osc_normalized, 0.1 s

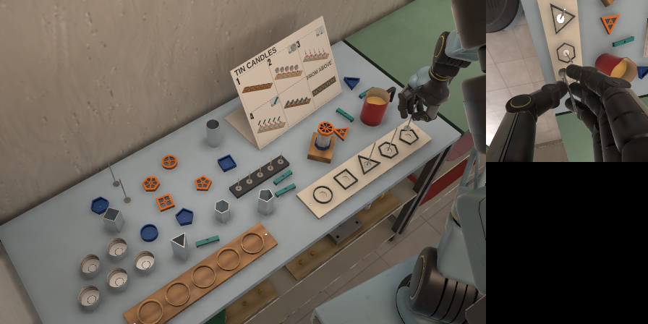R 570 -390 226, 12 0 -99, 99 -4 12, 0, tips 0 -10 176, 30 7 177, 0 13 179, -30 8 177. Base. Camera -69 531 1349, 52 -27 -81, -46 -89 0

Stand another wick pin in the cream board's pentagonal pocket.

[0.051, -0.105, -0.087, -0.011, 0.005, 0.007, 1.00, 0.000, 0.000, 0.000, 0.000, 0.000, 0.000, 0.000, 0.000, 0.000, 0.000, 0.000, 0.000, 0.000, 0.000, 0.000]
